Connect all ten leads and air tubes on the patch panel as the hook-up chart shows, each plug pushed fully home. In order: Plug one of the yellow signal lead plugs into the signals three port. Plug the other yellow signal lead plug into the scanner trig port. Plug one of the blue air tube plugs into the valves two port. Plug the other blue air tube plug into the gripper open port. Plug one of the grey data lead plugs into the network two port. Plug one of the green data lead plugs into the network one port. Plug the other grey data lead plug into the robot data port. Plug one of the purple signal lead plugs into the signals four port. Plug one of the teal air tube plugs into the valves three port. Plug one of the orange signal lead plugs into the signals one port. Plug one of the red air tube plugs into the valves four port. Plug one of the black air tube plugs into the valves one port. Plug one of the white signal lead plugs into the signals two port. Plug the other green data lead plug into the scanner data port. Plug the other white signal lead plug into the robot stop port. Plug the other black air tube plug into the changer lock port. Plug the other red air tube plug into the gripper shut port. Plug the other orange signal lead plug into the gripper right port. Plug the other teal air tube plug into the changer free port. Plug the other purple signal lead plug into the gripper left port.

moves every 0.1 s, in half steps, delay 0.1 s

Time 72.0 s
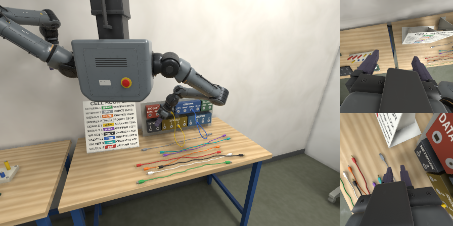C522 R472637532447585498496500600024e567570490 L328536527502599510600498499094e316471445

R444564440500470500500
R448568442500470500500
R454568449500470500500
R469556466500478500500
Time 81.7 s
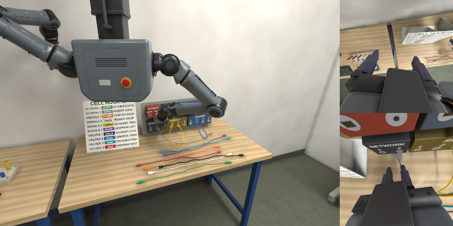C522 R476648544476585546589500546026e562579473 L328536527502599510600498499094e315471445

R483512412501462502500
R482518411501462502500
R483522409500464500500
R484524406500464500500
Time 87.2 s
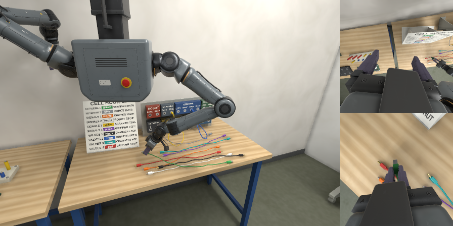C522 R460658484451585520538500592015e566571453 L328536527502599510600498499094e315471445

R502490585500534500500e486524512
R500490587499536498500e481530511
R497490586500536500500e474534506
R496490585502534499500e468536506
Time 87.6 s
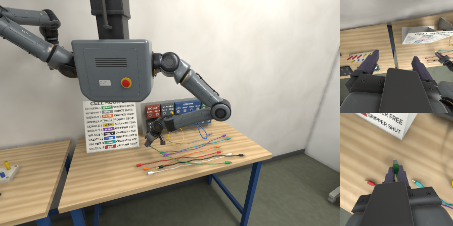C522 R460656503458585532562501579015e562576455 L329536527502599510600498499094e316471445

R500492587502534499500
R504494588500536500500
R514496591500536500500
R518498592500536500500
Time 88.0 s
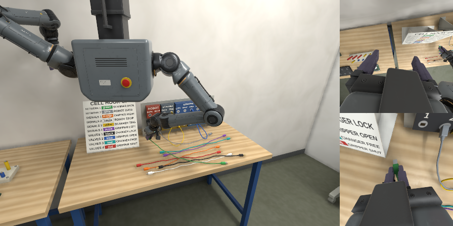C522 R460655522468585543581500559015e555584456 L328536527502599510600498499094e315471445

R519502594500534500500
R517506588500530500500
R508508572500524500500
R499508548502516499500
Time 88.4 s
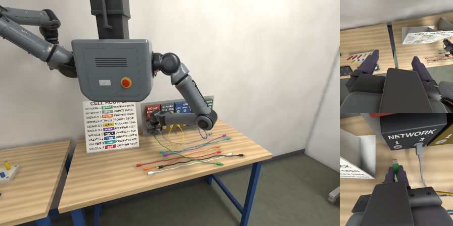C522 R464655542480585549593501537015e547592461 L328536527502599510600498499094e315471445

R498506525502508499500
R501502510
R501502502
hold
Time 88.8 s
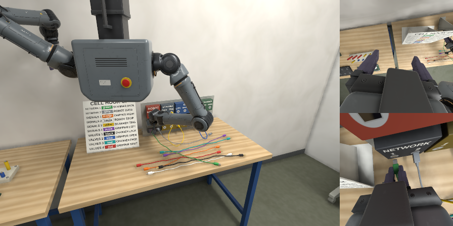C522 R464657547483585550595500532015e542595464 L328536527502599510600498499094e315471445

R498500501
hold
hold
R498498504497502500500
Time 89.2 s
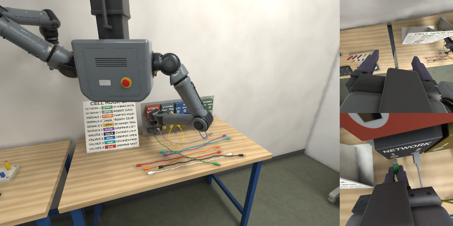C522 R463657548483585550595500533015e542596464 L328536527502599510600498499094e315471445

R498498510
R496500514
R495500512
R496500511
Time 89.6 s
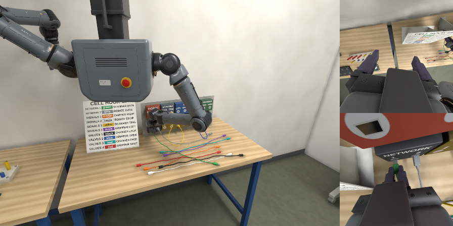C522 R463657550483585550595500532015e540597464 L328536527502599510600498499094e315471445

R498498510500500500500
R499498508
hold
hold
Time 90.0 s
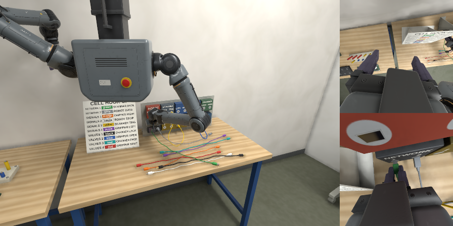C522 R463657550483586549595500532015e539597465 L328536527502599510600498499094e315471445

R496498514
R494498521
R494498524
R491498526
R491498526500500500500
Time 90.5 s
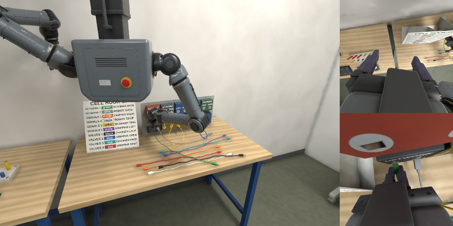C522 R462657552484586548595500532015e537598466 L329536527502599510600498499094e315471445

R496496520496500498500
hold
R496498517
R498500507507502502500
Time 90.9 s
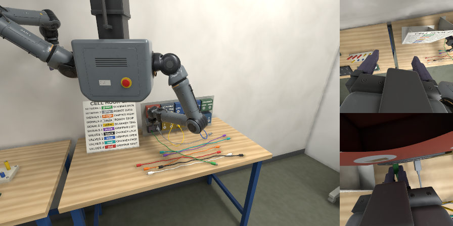C522 R462656553485588545595500532015e535600466 L329536527502599510600498499094e315471445

R502500496508502504500
R503500495505500503500
hold
hold
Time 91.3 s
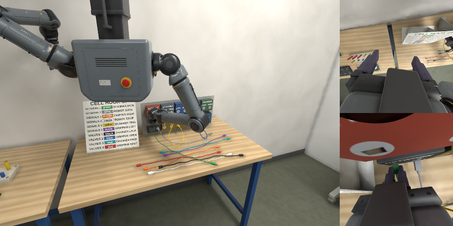C522 R462657552483586549595500532015e538598466 L328536527502599510600498500094e315471445

R502498496500500500511
hold
hold
hold
R502498496
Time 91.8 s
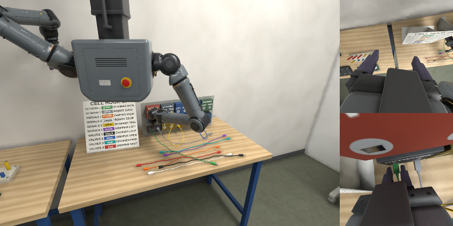C522 R462656552483585549595500532026e538598465 L328536527502599510600498499094e315471445

R504482489
R509466474500502500500
R530468449500508500500
R550480429500512500500e566454486
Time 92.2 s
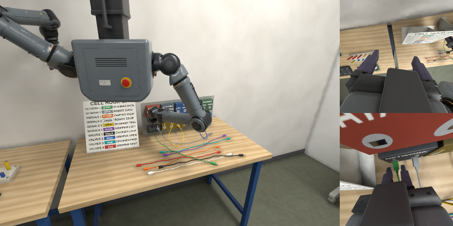C522 R463652549483585549595500531026e541596464 L328536527502599510600498499094e315471445

R563498420502512499500
R569510420502510499500
R572516421500510500500
R576518425499508498500
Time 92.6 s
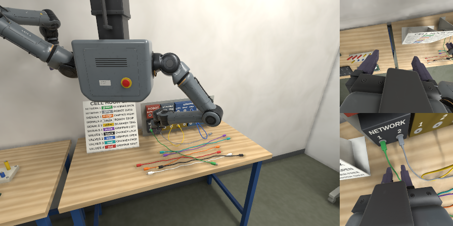C522 R476651532488585551597500523026e556585459 L328536527502599510600498499094e316471445

R580518430500508500500
R583516434500508500500
R587514439500508500500
R592512448502508499503
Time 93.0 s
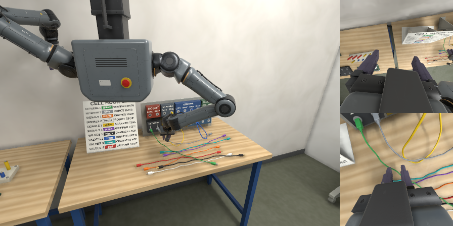C522 R494655516491585551599500517026e568568453 L328536527502599510600498499094e316471445

R597508457502506499500
R602502466500506500500
R607496480500506500500
R606492492500506500505
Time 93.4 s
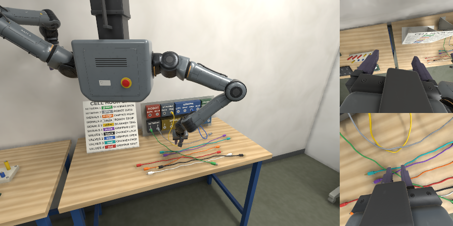C522 R515656507494585552599500512026e578549458 L328536527502599510600498499094e316471445

R605488503500506500500
R605486513499506498500
R603484523499504498500
R603484528500504500500
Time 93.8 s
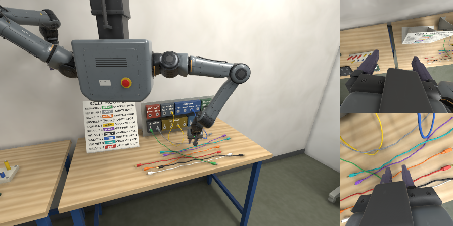C522 R539654507496585552600500507031e583531470 L328536527502599510600498499094e316471445

R601484535500504500500
R599486539500504500503
R597490546500506500500
R592494550
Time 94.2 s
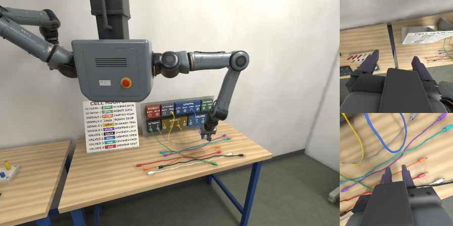C522 R562650515497585552600501504031e583518480 L328536527502599510600498499094e316471445

R589498556502504499500
R587504562502506499500
R581508568499506498500
R573510574499506498500
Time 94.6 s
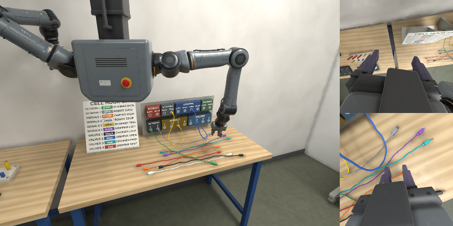C522 R582650527500585553600500500034e583516481 L328536527502599510600498499094e316471445

R561512584500508500500
R541516591500508500500
R508518596500510500500
R478520595499512498500
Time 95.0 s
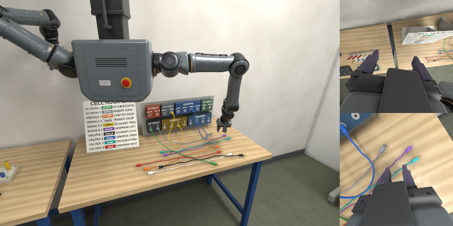C522 R595653546502585553600500495034e583526476 L329536527502599510600498499094e316471445

R455522586499514498500
R442524573500514500500
R452528549500512500500
R468528527499510498500
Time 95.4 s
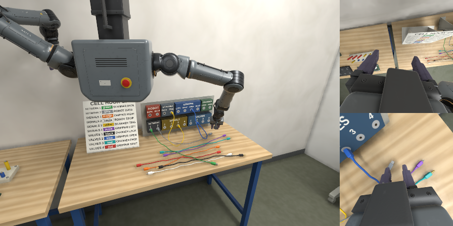C522 R587658565507585552599501485034e580547473 L328536527502599510600498499094e316471445

R483520511
R494508502500502500500
R502502499
hold
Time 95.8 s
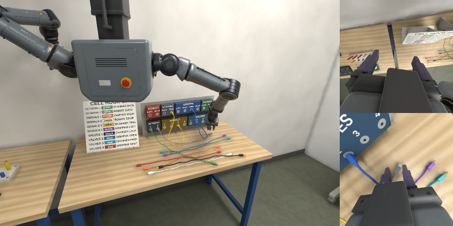C522 R582662569510585551598500480034e577555474 L328536527502599510600498499094e316471445

hold
R500526500500504500500
R502552499502506499500
R496554498
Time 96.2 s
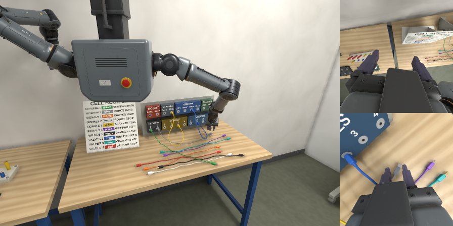C522 R583664569511585551598500479034e576557474 L329536527502599510600498499094e316471445

R498538501
R503524500
R502512499
R500504500
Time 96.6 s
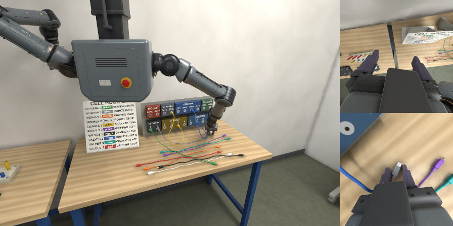C522 R582673569512585552597500478034e572565475 L328536527502599510600498499094e316471445

R500502500500502500466
hold
R500502500500500500500
hold
